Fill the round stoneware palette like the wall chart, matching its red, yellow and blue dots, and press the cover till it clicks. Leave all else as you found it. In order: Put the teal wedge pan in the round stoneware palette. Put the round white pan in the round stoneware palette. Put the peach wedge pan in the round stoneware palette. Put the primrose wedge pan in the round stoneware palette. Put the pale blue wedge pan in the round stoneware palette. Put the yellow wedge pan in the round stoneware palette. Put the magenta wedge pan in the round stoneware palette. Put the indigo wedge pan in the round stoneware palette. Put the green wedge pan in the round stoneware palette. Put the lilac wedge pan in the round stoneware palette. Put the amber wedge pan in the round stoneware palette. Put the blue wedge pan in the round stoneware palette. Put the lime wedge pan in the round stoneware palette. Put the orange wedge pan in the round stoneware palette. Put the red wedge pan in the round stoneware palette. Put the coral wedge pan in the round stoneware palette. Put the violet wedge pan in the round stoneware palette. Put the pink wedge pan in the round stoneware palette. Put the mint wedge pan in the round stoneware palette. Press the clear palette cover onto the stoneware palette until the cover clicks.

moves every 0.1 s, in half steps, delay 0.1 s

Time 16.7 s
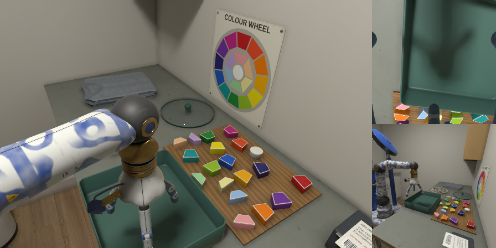C534 R482618327500600500479500598142t500418647i571541647m429541647e426564269

hold
R500498500
R500492500e500492500
R500484500e500482500
R500476500e500474500
R500468500e500468500
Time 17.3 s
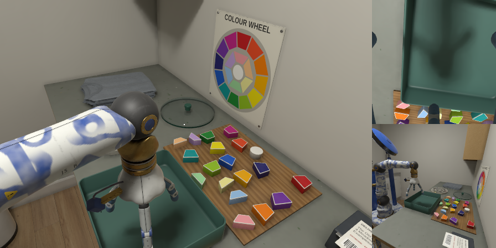C534 R482616327500600500479500598142t500418647i571541647m429541647e426562269

R500460500e500462500
R500452500e500458500
R500446500e500458500
R500452500e500458500
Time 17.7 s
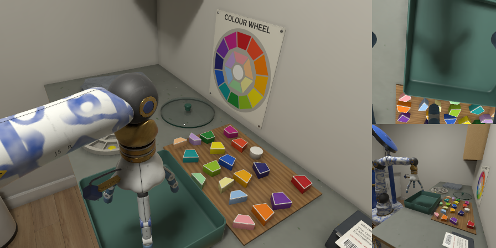C534 R482608327500600500479500598142t500418647i571541647m429541647e426554269

R500458500e500458500
R500458500e500458500
R500456500e500458500
R500456500e500458500
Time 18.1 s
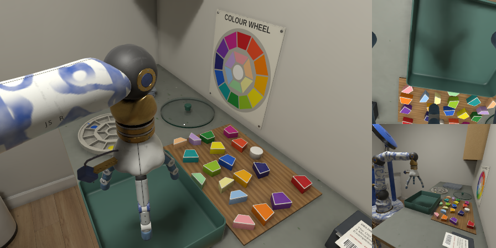C534 R482598327500600500479500598142t500418647i571541647m429541647e426545269

R500460500e500458500
R500458500e500458500
R500458500e500458500
R500460500e500458500
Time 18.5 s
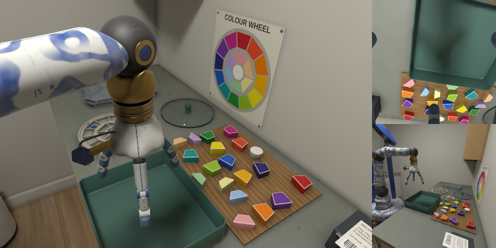C534 R482589327500600500479500598142t500418647i571541647m429541647e426537269

R500458500e500458500
R500456500e500458500
R499458498e500458500
R499460498e500458500
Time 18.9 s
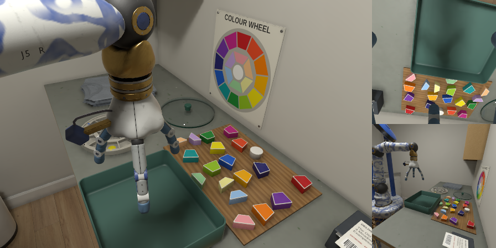C534 R482580327500600500479500598142t500418647i571541647m429541647e426528269

R500458500e500458500
R502458499e500458500
R502456499e500458500
R500458500e500458500
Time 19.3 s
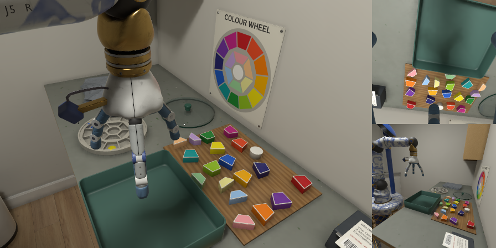C534 R482571327500600500479500598142t500418647i571541647m429541647e426519269

R500458500e500458500
R500458500e500458500
R500460500e500458500
R500458500e500458500
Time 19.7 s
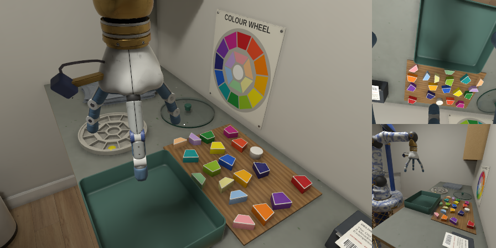C534 R482562327500600500479500598142t500418647i571541647m429541647e426510269

R500458500e500458500
R500458500e500458500
R500458500e500458500
R500458500e500458500
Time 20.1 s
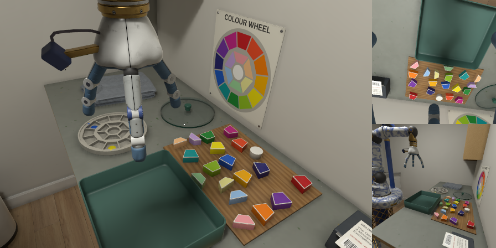C534 R482553327500600500479500598142t500418647i571541647m429541647e426501269

R500458500e500458500
R500458500e500458500
R500462500e499458498
R500470500e499458498
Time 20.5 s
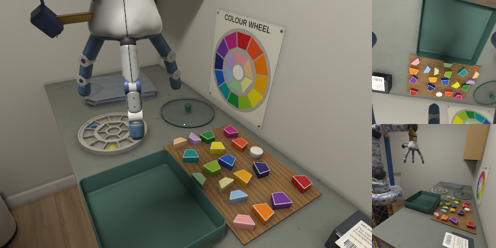C534 R482544327500600500479500598142t500418647i571541647m429541647e426492269

R500478500e498468499
R499486498e498482501
hold
hold
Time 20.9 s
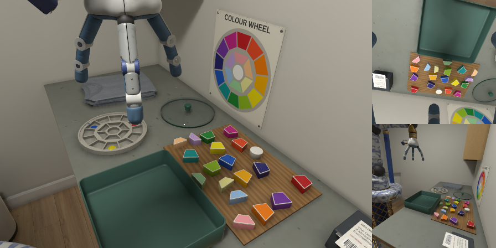C534 R482540327500600500479500598142t500418647i571541647m429541647e426485269

hold
B502503502
B508510509
B516519518
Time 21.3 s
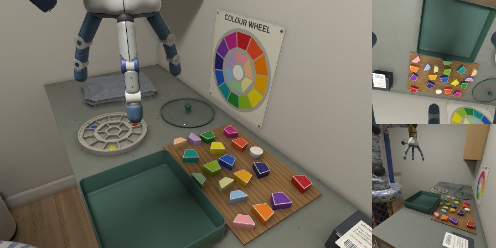C534 R482539328500600500479500598142t500418647i571541647m429541647e426485270

B525529526
B531538533
B535545539
B538549543
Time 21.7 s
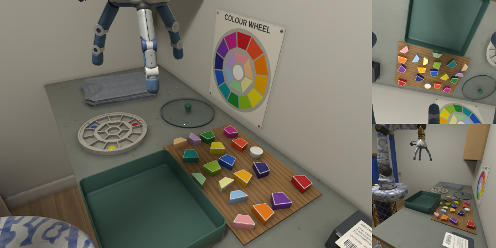C534 R484539349500600500471500596142t500418647i571541647m429541647e432485284

B541552545
B541552546
B540550544
B536546541
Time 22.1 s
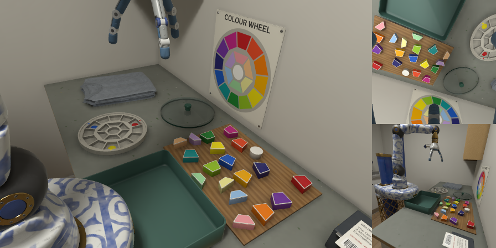C534 R483540384500600500458500591142t500418647i571541647m429541647e440485311

R499498498 B532540535
B526532529
B519523521
B511513512
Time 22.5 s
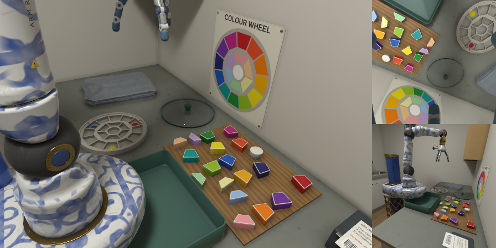C534 R479539409500600500450500586142t500418647i571541647m429541647e444485334

hold
hold
hold
hold
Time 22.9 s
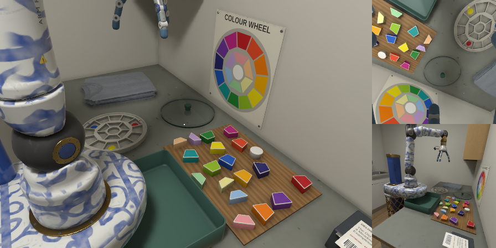C534 R479539412500600500449500586142t500418647i571541647m429541647e444485339

hold
hold
hold
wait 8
R506518500500502500500t500502500i498499500m502499500
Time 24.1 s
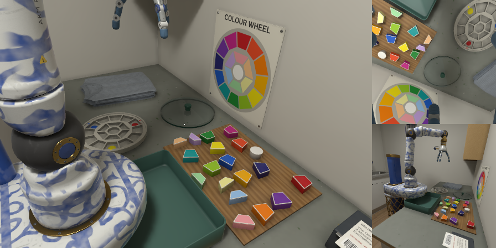C534 R479539412500600500449500586142t500418647i571541647m429541647e444485339

R517542501500504500500t500508500i493496500m507496500
R532578503500508500500t500512500i490494500m510494500
R543606506500512500500t500511500i491495500m509495500
R550620506500514500500t500508500i491495500m509495500
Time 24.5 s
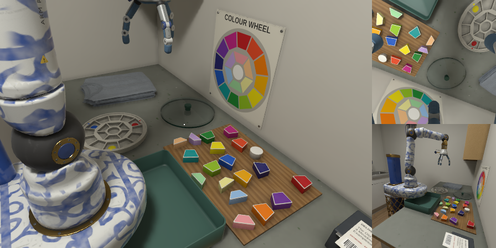C534 R483551413500600500452500588128t500428647i562536647m438536647e445486340

R552624505502514499500t500506500i491495500m509495500
R553624503502514499500t500505500i491495500m509495500
R554622505501514498500t500505500i491495500m509495500
R558622505501516498500t500507500i491495500m509495500
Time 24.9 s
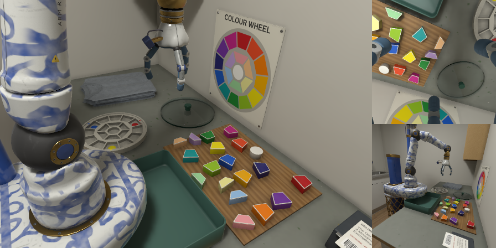C534 R494577413499600500462500592107t500436647i552530647m448530647e453487347

R562620506500516500500t500507500i491494500m509495500
R567616507500518500500t500508500i490494500m510494500
R573614507501520498500t500508500i490494497m510494497
R580608507501520498500t500508500i490494493m510494493
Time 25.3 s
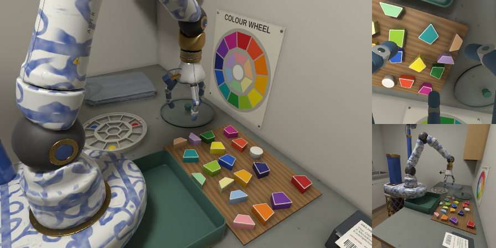C534 R508603415499600499473501596085t500444647i542524647m458524647e466493360

R586604507501522498500t500508500i490494489m510494489
R597596510501526498500t500508498i491495488m509495488
R606584512501528498500t500511493i496498494m504498494
R616570511501532498500t500512490i497499496m503498496
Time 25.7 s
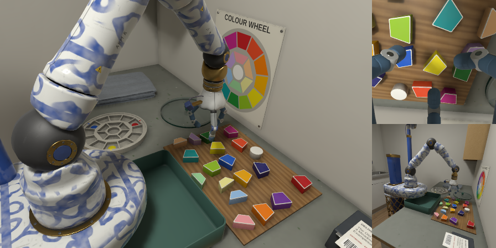C534 R526624416499600499490501599058t500455646i529516635m471517635e482505371

R622556511501532498500t500512488
R629538513501534498500t500512495i492495495m508495495
R629526513501534498500t500498501i500500499m500500499
R616526511501530498500t500499499
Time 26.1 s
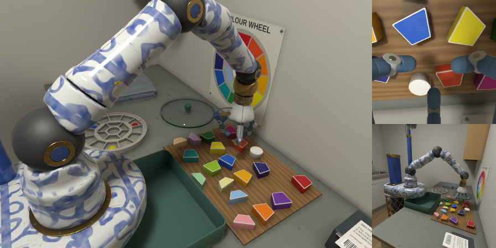C534 R552634418499600499514501599042t500470635i524514631m475514631e498523378

R593528510503526497500t500502497i498499499m502499499
R565524508503518497500t500511495i488493494m512493494
R539516505501510498500t500500499i501501501m499501501
R520508502t500497499
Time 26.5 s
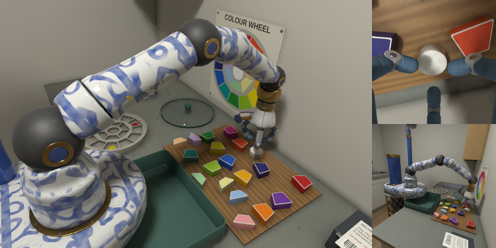C534 R569640420499600500529500596032t500473633i520512629m480511629e507540380

hold
hold
hold
R498502501500488500500i501500500
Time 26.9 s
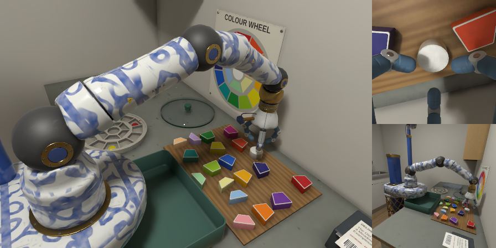C534 R571640420500600500530500595046t500468632i526516633m473516633e508543380

R498506501500474500500
R498510499500460500500
R497510497500454500500
R497508497500460500500
